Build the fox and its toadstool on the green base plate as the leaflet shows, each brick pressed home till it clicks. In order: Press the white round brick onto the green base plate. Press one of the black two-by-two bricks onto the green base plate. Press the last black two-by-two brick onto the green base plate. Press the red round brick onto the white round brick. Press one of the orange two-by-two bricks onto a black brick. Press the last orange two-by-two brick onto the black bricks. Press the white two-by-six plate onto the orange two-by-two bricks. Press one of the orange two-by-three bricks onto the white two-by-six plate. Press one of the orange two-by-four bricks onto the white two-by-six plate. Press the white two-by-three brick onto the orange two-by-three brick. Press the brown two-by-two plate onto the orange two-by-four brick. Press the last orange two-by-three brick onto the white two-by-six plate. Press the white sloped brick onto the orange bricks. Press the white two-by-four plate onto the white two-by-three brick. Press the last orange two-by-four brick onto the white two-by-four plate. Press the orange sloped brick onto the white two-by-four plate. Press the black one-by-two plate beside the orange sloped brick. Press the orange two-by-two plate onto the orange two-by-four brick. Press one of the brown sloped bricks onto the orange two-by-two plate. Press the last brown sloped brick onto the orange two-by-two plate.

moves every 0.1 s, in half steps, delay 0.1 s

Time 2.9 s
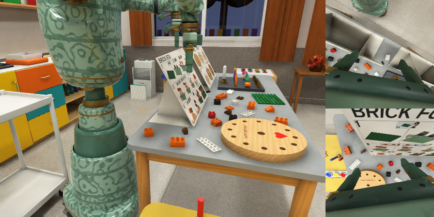C521 R525541456500600500505500600110e489464397 L518528549500600500506500600110e490474616

hold
L498490500
L498478500
R498498500 L500466500
L500456500
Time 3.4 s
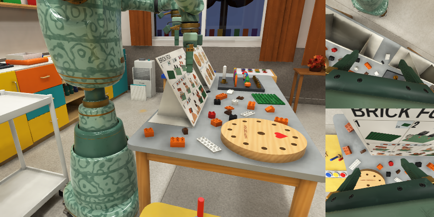C521 R525542457500600500505500600110e489464397 L518526549500600500506500600110e490473616

L500460500
L498474500
hold
L500496500
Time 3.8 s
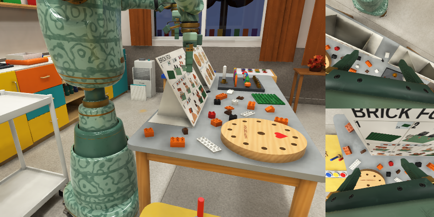C521 R525541456500600500505500600110e489464397 L518518549500600500506500600110e490469616

hold
hold
hold
B501501497
B503502488
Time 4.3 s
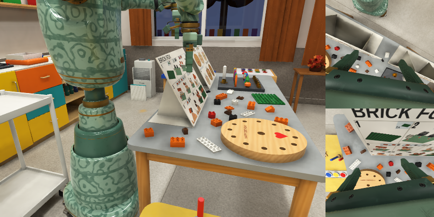C521 R525541456500600500505500600110e489464397 L518518549500600500506500600110e491468616

B505504477
B508506465
R500500500 B510508454
B512510445
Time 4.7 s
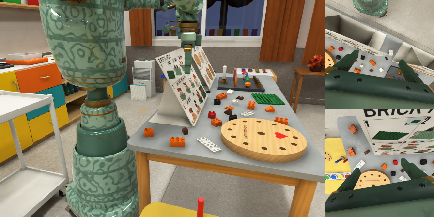C521 R523541449501600500514500599110e484464394 L524518542500600500514500599110e500468612

B515512437
B517513430
B518513425
B518513422
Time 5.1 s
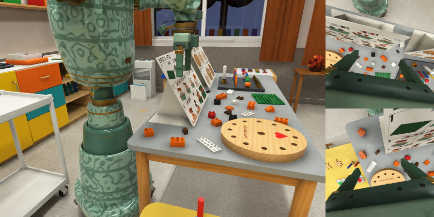C521 R518541434500600500533500595110e469464388 L537518525500600500533500594110e525468599

B518514421
B518514422
B518513424
B517512429
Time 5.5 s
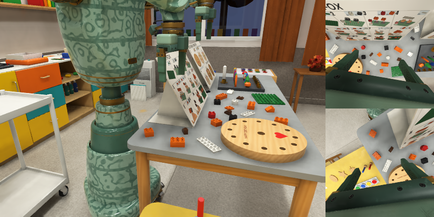C521 R507541417500600500554500584110e449464383 L547518501500600500554500584110e552468576

B515511436
B513510444
B511509453
B508507463
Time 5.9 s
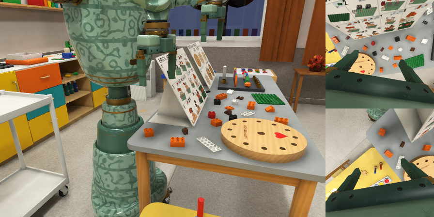C521 R496541406500600500568500573110e432464383 L550518481500600500568500573110e571468552

B505505475
B503502487
hold
hold
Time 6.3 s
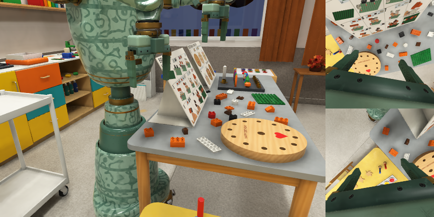C521 R492541402500600500573500569110e425464384 L551518474500600500573500568110e577468541

hold
R500500502
R500510500e502510498 L500510500e502502500
R500526500e503524494 L500526500e504512499
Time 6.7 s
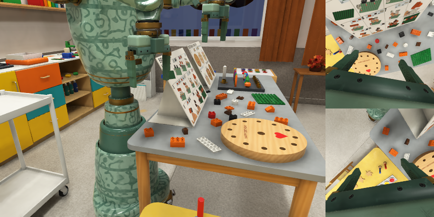C521 R492542402500600500573500569110e425464384 L551518474500600500573500568110e577468541

R500540500e503538492 L500540500e507528497
R500550500e504546491 L502550500e507534497
R498552500e506548491 L500552500e509536495
R498550502e504546489 L498548500e509540495
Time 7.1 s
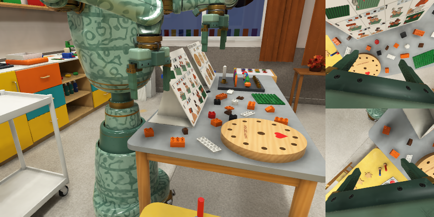C521 R492551402500600500573500569110e426472383 L551528474500600500573500568110e578473541

R500544500502500500500e504546489 L500544500502500500500e509542495
R500542500e504544489 L500542502e509540495
R500540500500500500500e504544489 L498542502e509540497
R498538502e504540489 L498538502e509538497
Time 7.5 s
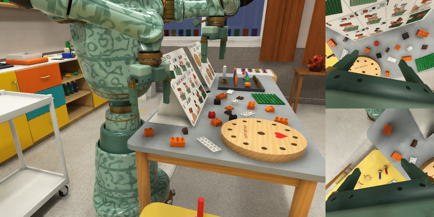C521 R492562402500600501573500569110e427481380 L551538474500600501573500568110e580482540

R500534502e504538489 L500534500498500500500e509536497
R500524502e502534488 L500524502e509532497
R500510500498500500500 Le504514499
R498500500
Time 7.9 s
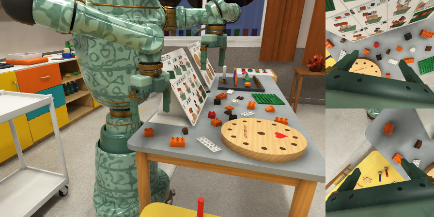C521 R492568402500600500573500569110e427490378 L551544474500600500573500568110e582490539

hold
L498502502
hold
L500502500
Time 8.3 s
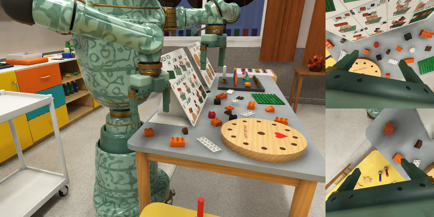C521 R492568402500600499573500569110e427490378 L551544474500600500573500568110e582490539

L506510509498492498500
L519520520498482498500
L537536531497470495500
L551550542495460493460
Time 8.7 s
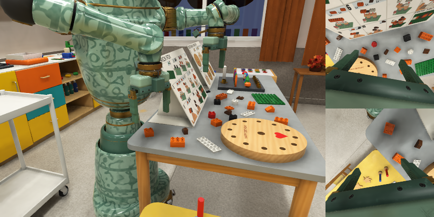C521 R492568402500600499573500569110e427490378 L554547477501600499566500575110e582491542

L556558551495454493460
L558558553495452493460
L558558551495452491478
L558558551498452489500
